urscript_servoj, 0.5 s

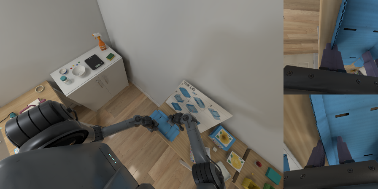R joints 45 8 -74 49 -56 -31 22, 479 -46 33, 2 11 -99, -100 0 -3, 30. L joints -11 1 -21 86 -26 -51 -49, 343 -8 31, 21 -43 -88, 97 0 24, 2. Torso joints 727. Base. Camera 202 42 936, 29 28 -92, 71 -71 0
servoj([0.7806, 0.1442, -1.2980, 0.8478, -0.9813, -0.5398, 0.3774]) # right
rq_move(173) # right
servoj([-0.1996, 0.0126, -0.3695, 1.5052, -0.4519, -0.8891, -0.8602]) # left
rq_move(250) # left
set_torso([0.727])
set_base([0.000, 0.000, 0.0000])

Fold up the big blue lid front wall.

servoj([0.7260, 0.2216, -1.2781, 1.0001, -1.0018, -0.5573, 0.4327]) # right
rq_move(200) # right
servoj([-0.1440, -0.0530, -0.2728, 1.4366, -0.6045, -1.0059, -0.7887]) # left
rq_move(255) # left
